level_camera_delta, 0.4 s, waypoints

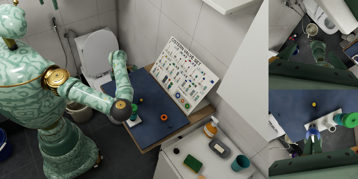R -73 931 749, 1 100 0, 34 0 -94, 8. L -528 723 1227, 0 100 0, 87 0 -50, 110. Base. Camera 1115, 1 79 61, 100 -1 0

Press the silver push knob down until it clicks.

R500512500500500500501 L500500500 B500500500
